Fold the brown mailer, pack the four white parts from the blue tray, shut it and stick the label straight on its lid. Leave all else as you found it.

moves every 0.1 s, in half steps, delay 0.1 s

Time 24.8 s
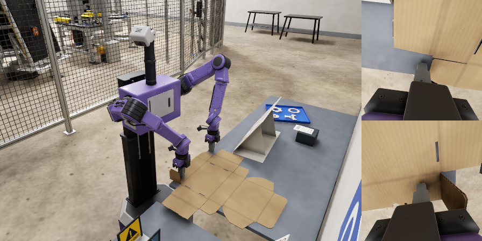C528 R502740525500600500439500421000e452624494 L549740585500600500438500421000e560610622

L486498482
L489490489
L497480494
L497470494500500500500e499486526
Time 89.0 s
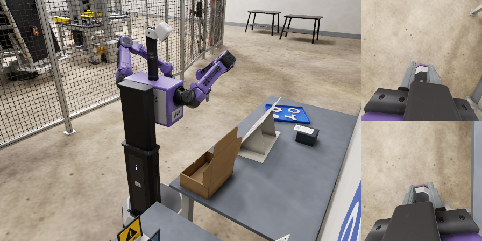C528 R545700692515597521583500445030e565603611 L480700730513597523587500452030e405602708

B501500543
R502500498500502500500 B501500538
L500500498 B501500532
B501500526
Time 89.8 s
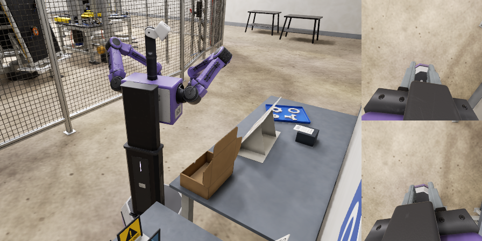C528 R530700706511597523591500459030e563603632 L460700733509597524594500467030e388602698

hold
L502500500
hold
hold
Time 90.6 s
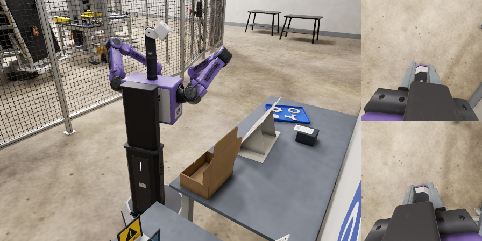C528 R532699707511596524591500458030e564603633 L463700734509596525594500466030e390602701

B530499471
R504502502 B538499464
L504502502 B544498458
B550498452
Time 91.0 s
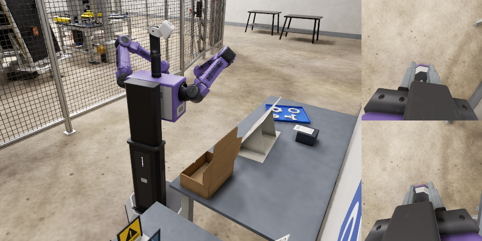C528 R547700712514597522586500449030e571603635 L481700746511597523590500457030e405602720

B556497444
R504502501 B562497439
L504500501 B567496434
B571496430
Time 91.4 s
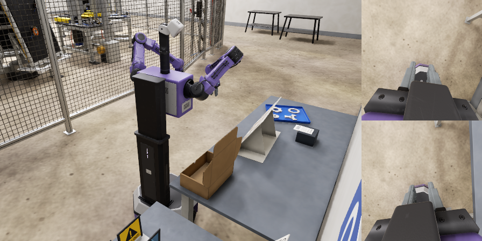C528 R569700716517597520578500437030e580603636 L509700760515597521583500444030e426602741

B573495426
L502500498 B575495424
R501500496 B577494423
B578494424
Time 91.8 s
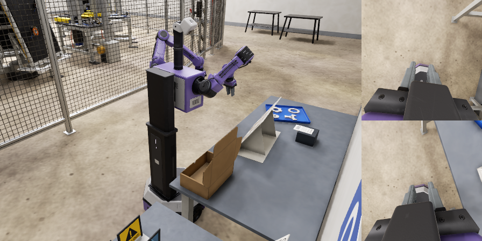C528 R602700717520597516563500422030e596603636 L552700772519597518570500428030e466602770

B577494424
B576495426
B574495427
B571495429
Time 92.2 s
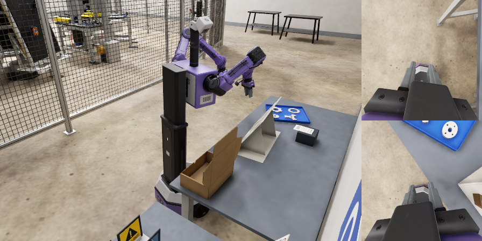C528 R636700710523597511545500411030e612603633 L598700775522597513553500415030e514602791

B567495432
B563496438
B558496444
R498498500 B553497449
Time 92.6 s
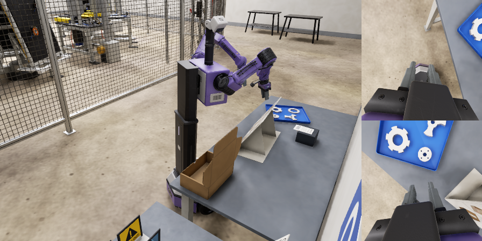C528 R663700698525597507527500404030e626603627 L639700769524597509536500407030e560602801

B546497455
B539498463
L496498499 B532498470
B524499479
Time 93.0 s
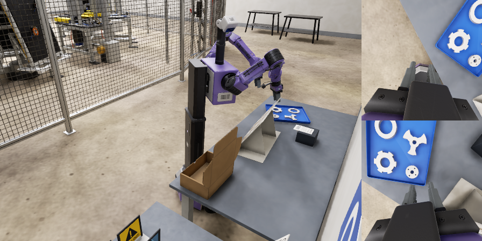C528 R681700687525597503514500401030e636603620 L667700760525597506523500403030e598602803

R498498502 L496498501 B516499487
R498498504 L496498503 B508499494
hold
hold
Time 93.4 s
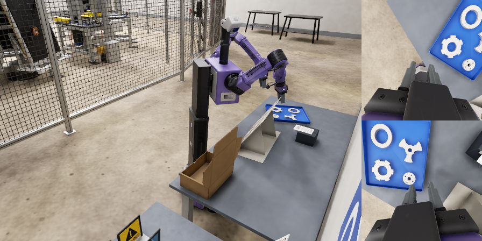C528 R686700685526597503512500401030e638603620 L672700759525597505520500402030e605602803

hold
hold
hold
hold
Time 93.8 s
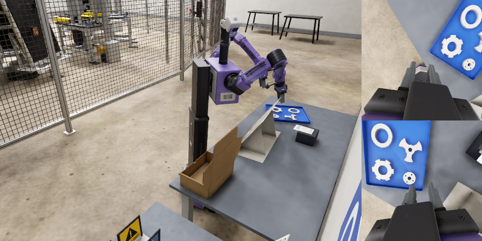C528 R685700685526597503511500401030e638603620 L672700759525597505520500402030e605602803

hold
hold
R544520522500528502540
R587544543499558504540e557520608
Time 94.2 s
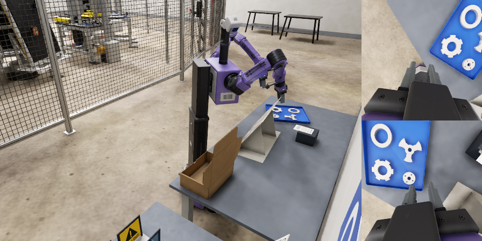C528 R685700685526597503511500401031e638603620 L672700759525597505520500402030e605602803

R625572566501584506540e581546653
R639592578501596506520e588576666
R635608580503598504500e584606664
R622612572504594502500e572626648
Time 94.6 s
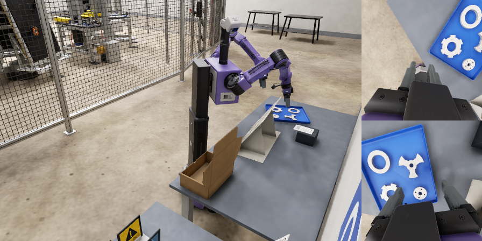C528 R702710693521597493471499404090e648608637 L672700759525597505520500402030e605602803

R584588553504570501500
R548554532
hold
hold
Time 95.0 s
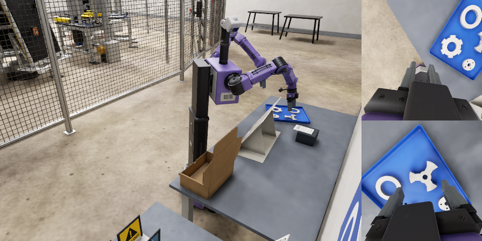C528 R716723701516598487439499421090e657625657 L672700759525597505520500402030e605602803

hold
hold
R507538495
R513572492
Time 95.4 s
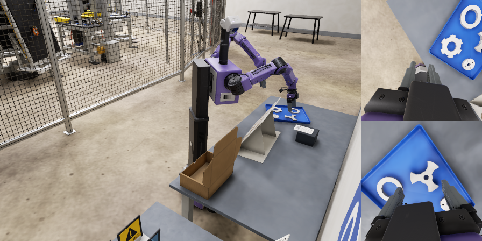C528 R716723701517598487438500421090e657625657 L672700759525597505520500402030e605602803

R513588490
R513580490
R509556493
R504538497
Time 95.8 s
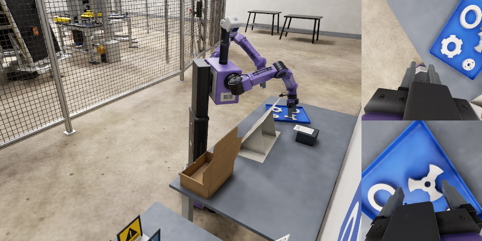C528 R718735700516598487438500421090e659632659 L672700759525597505520500402030e605602803

R500524498
R500514500
R500508500
R500504500
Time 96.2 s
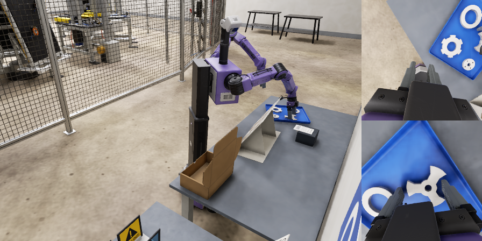C528 R718739700517598487439500421090e660635660 L672700759525597505520500402030e605602803

hold
R498500500500500500460
R498500500500500500460e503504494
R500500500500500500460
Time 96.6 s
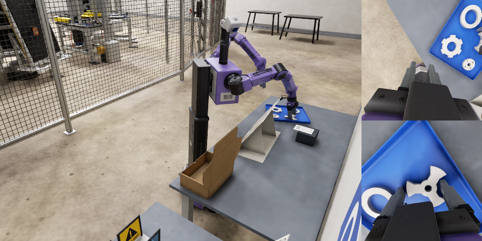C528 R718739700517598487439500421072e660635660 L672700759525597505520500402030e605602803

R500502500500500500490
R500500500500500500490
R500500500500500500490
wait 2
R500498500
R500484500
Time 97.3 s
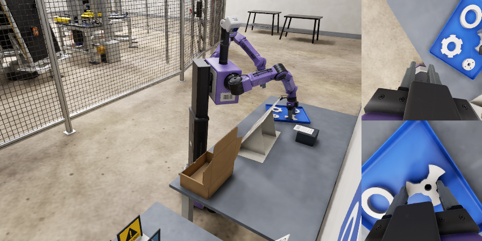C528 R718739700517598487438500421069e660636659 L672700759525597505520500402030e605602803

R500462500
R500432500
R500412500
R500424500
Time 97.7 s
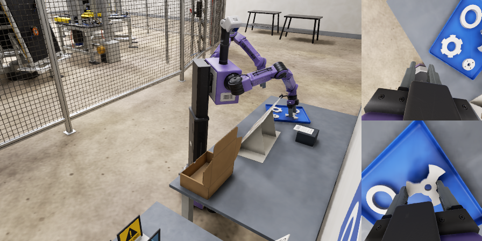C528 R718733700517598487439500421069e660633659 L672700759525597505520500402030e605602803

R500450500
R498478500
hold
hold
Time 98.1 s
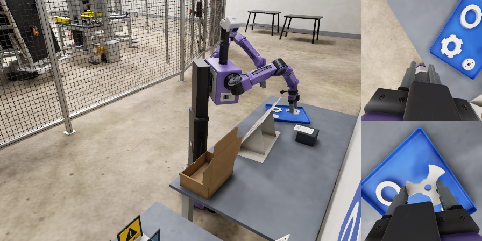C528 R718725700517598487438500421069e658627657 L672700759525597505520500402030e605602803

hold
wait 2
R493454495500496500500e493472479
R485408488500490500500e479440461 L505502495500502502520
R471368476500482500500e465412439 L528516469498508512500
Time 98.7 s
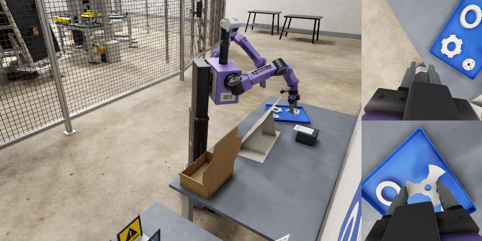C528 R718725700517598487439500421069e658626657 L672700759525597505520500402030e605602803

R456354464500476500500e453402424 L552534436497516522500
R447352457500472502500e444404414 L573556404496520528500
R443354455500468502500e437412409 L579572383496520528500
R444354453498466502500e433424409 L579580371497516526500
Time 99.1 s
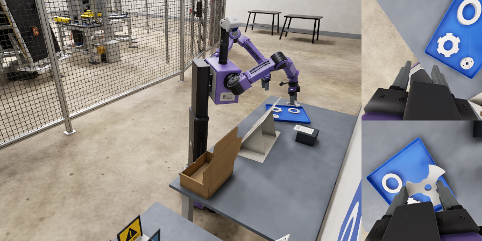C528 R712704696519598489447501415069e652613647 L678704752518598503515501401050e615606798

R439352454498466502500e429436408 L573582368495514522500
R437350454498466502500e427446410 L571582368496512518500
R437352454498466502500e426456412 L568580376496510516500
R439352454500466502500e426464416 L552562406
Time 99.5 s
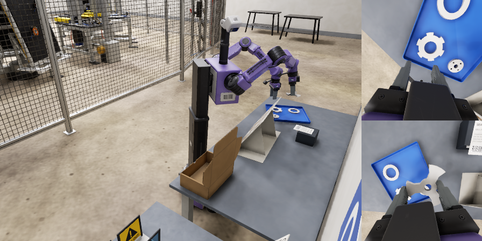C528 R704683689520598493463501407069e641602633 L689716734504600501507501400050e633620783

R443360456500468502500e431472425
R456396466500476502500 L513516473498502500500
R470436482498484502500
R485472494
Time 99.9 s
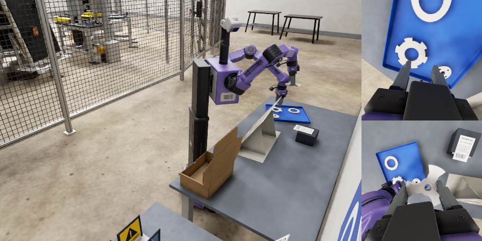C528 R696662682521598496478501402069e631597621 L696723722499600500504500400050e639631772

hold
hold
hold
hold
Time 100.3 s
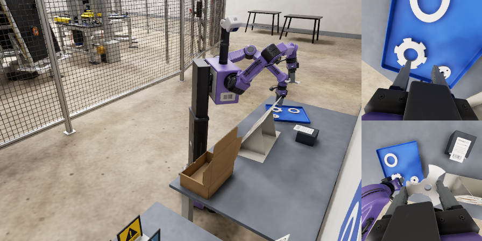C528 R694659681520598496482500402070e629596619 L696723722500600500503500400050e639631771

hold
L500498502
R500498500
hold
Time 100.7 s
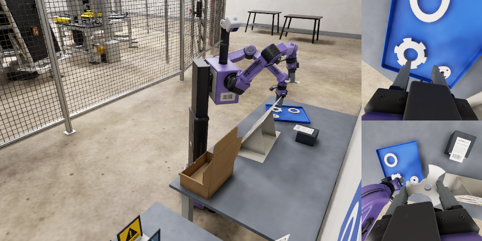C528 R694658681521598496482500402070e629596619 L696723722500600500503500400050e639631771

hold
hold
hold
hold
L500538500500510500500
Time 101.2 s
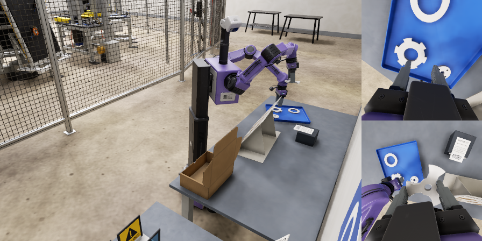C528 R694658681521598496482500402070e629596619 L696723722500600500503500400050e639631772

L498574500502518500500
L498590500502518500500
L498580500
L500558500
